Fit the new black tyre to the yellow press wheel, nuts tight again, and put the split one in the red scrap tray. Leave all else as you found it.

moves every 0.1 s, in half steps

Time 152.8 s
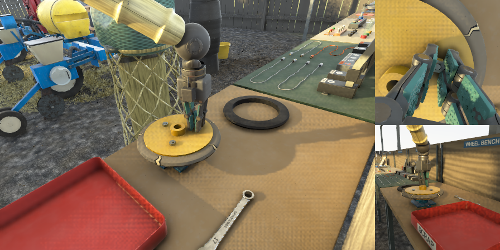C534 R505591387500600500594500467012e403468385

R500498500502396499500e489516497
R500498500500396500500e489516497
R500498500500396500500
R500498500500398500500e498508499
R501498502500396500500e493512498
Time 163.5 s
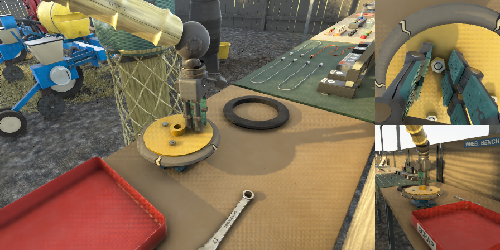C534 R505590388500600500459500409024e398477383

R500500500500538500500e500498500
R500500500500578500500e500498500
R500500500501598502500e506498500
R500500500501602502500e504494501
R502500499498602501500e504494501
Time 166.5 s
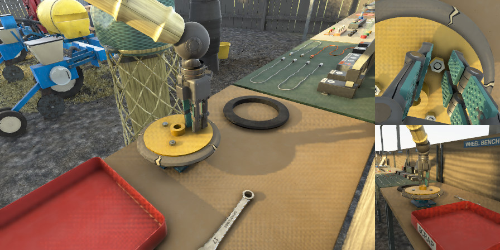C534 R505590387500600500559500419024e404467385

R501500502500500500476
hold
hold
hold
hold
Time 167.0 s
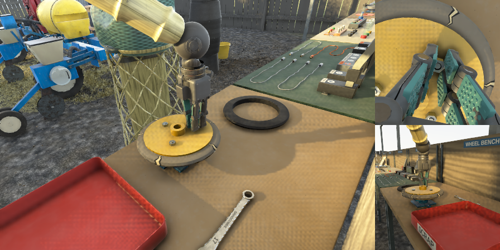C534 R505590387500600500559500419012e404467385

R500500500500474500500e498506499
R501498502500432500500e495512497
R501498502500406500500e495514497
R500498500500398500500e493512498
R500498500500396500500e493512498
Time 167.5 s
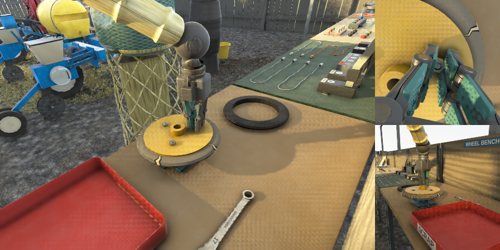C534 R505590387500600500595500468012e402469385

R501498502500398500500e493510498
R501498502500398500500e498508499
R501498502500398500500e498508499
R501498502500398500500e498510499
R501498502500396500500e498508499
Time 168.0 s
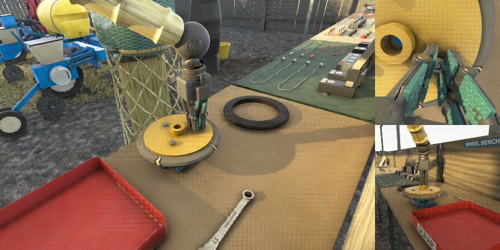C534 R505590387500600500581500559012e401472384

R501498502500396500500e498508499
R501498502500398500500e498508499
R501498502500398500500e496508499
R501498502500398500500
R501498502500396500500e496504499
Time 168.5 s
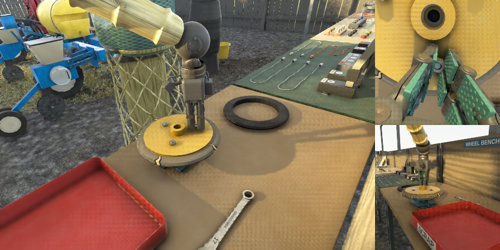C534 R505590387500600500498500600012e400473384

R501498502500396500500e498508499
R501498502500398500500e498510499
R501498502500398500500
R501498502500398500500e496506499
R501498502500398500500
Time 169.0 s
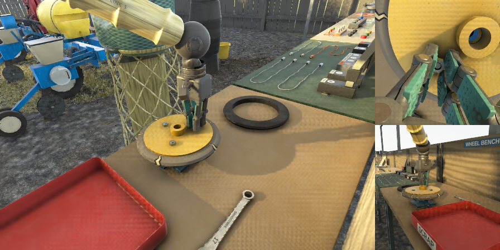C534 R505590387500600500417500556012e399475384

R500498500500398500500e496506499
R500498500500398500500e496506499
R500498500500398500500e496506499
R500498500500398500500e496506499
R500498500500396500500
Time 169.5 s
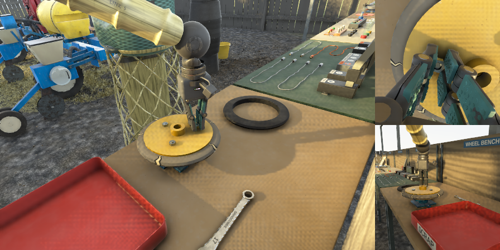C534 R505590387500600500407500465012e398477383

R500498500500396500500e496506499
R501498502500398500500
R500498500502414499500e496508499
R500500500501452502500
R500500500500486500500
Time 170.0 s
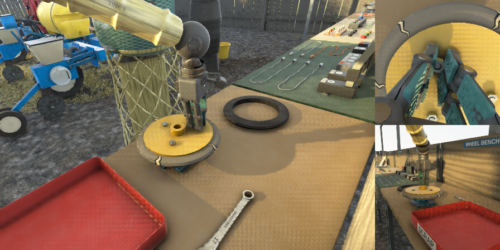C534 R505590387500600500459500409012e398478383

hold
hold
R500500500500500500512
hold
hold
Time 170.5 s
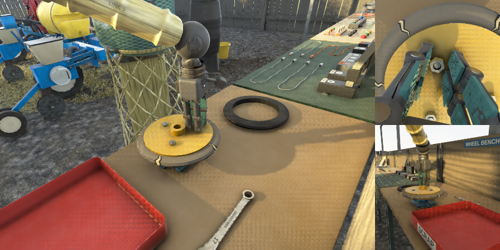C534 R505590387500600500460500408024e397478383

hold
R501498502500516500500
R501498502500556500500e500500500
R501500502500588500500
R500502500500600500500e504494501
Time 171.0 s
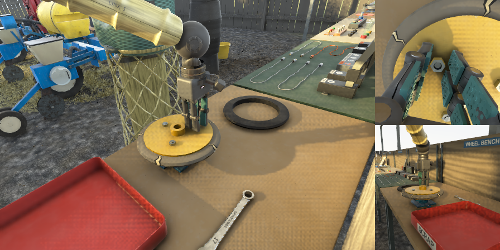C534 R505590387500600500429500429024e398477383

R502498499500602500500e504494501
R500498500500602500500e500500500
R500498500500604500500
R501500502500602500500e504496501
R502500501500602500500e500498500
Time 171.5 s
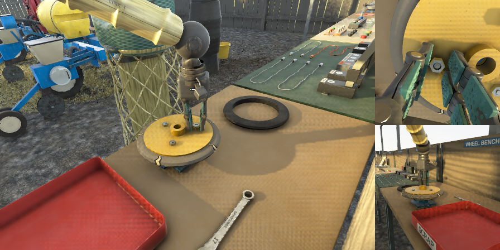C534 R505590387500600500401500517024e399476384

R500500500500602500500
R500498500500602500500e504494501
R501498502500602500500e504498501
R500500500500604500500e504496501
R500500500500604500500e504496501
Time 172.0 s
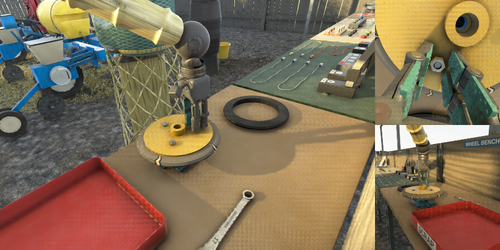C534 R505590387501600500457500590024e399474384

R500500500501602502500
R501500502501602502500e504496501
R501498502498602501500
R501500502498602501500e504496501
R502498499500602500500
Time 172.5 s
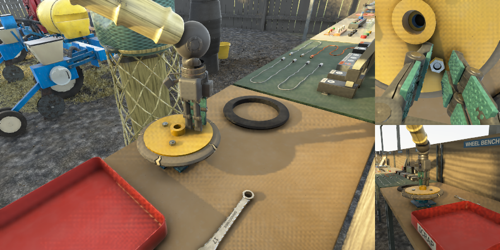C534 R505590387500600500549500587024e401472384

R500500500500602500500e502492501
R500500500500602500500
R501500502500604500500e502492501
R500498500500602500500
R498500501500602500500e502492501
